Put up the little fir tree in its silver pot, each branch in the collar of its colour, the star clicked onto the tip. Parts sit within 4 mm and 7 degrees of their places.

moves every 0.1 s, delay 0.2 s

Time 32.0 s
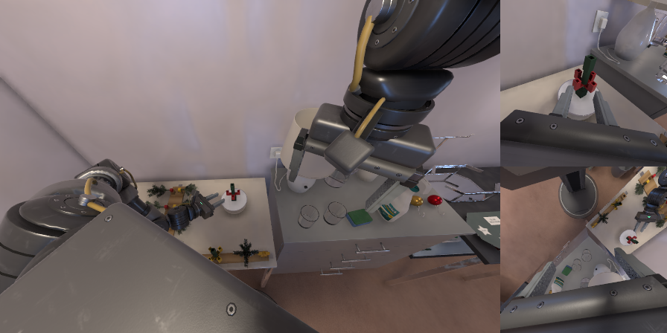C547 R531559289500600500413500549110e587481257 L461679360565542563569502428037e388598329

L442507456485517521500
L442509457487517522500
L441511458488517522500
L440513459489517523500
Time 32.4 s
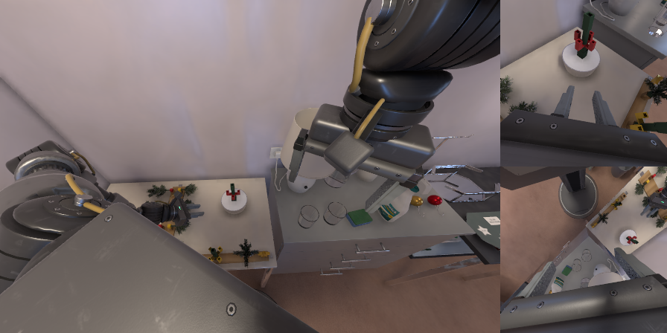C547 R531559289500600500413500549110e587481257 L439681344561569538551502414035e371576324

L440515459490517523500
L441517460491517523500
L441519461493516523500
L444523465495515522500
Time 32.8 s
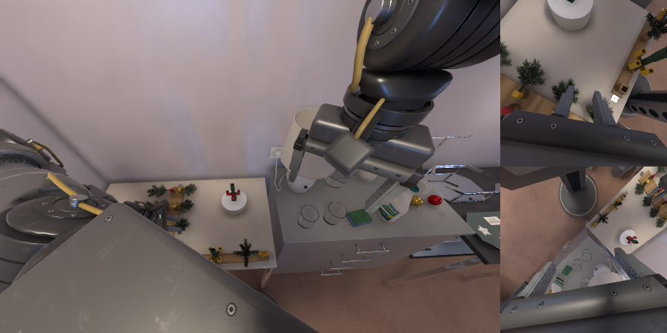C547 R531559289500600500413500549110e587481257 L416686328543589516531502405035e364565317

L449527469496514521500
L461533476497511517500
L474536484498507511500
L487534492
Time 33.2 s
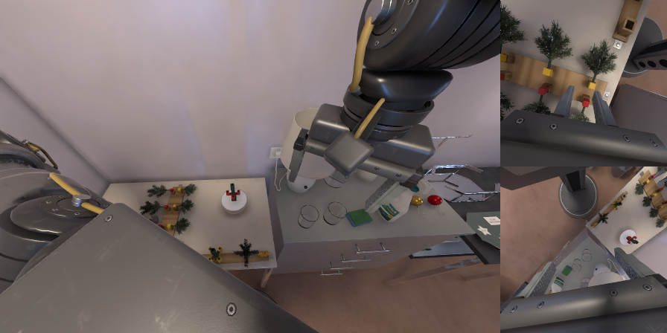C547 R531559289500600500413500549110e587481257 L394694314517598503510501400035e364565317

L495527497500501502500e510526504
L500515499
hold
hold
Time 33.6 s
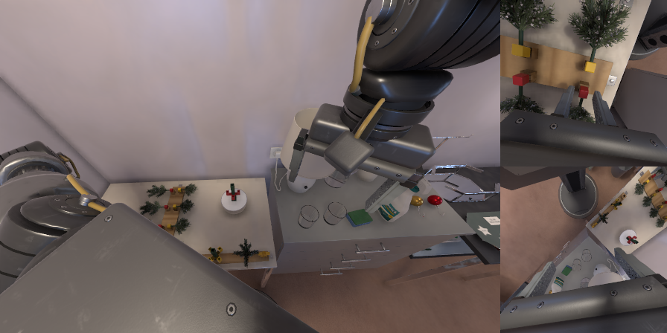C547 R531559289500600500413500549110e587481257 L387707310508600500503500400035e369577320

hold
L500500500
hold
hold
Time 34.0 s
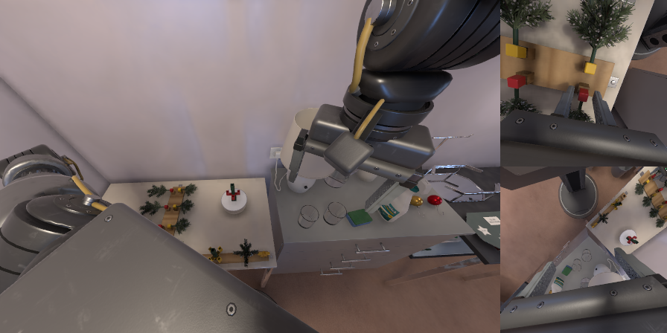C547 R531559289500600500413500549110e587481257 L387709310508600500503500400035e369578320

hold
L501499500500500500485
L501499501500500501474
hold
L500500501500500500500
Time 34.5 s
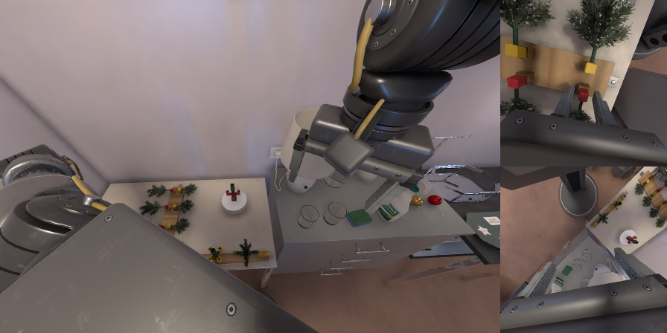C547 R531559289500600500413500549110e587481257 L387709310508600500503500400035e369578320

L500500500
L500498500
L500489500
L502478500500499500500
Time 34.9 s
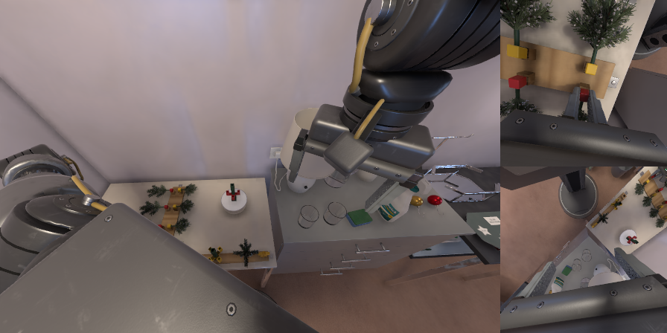C547 R531559289500600500413500549110e587481257 L387709310507600500503500400016e369578320

L510468503500492500500
L520463507500482500500
L531459512500471501500
L539458515500464501500
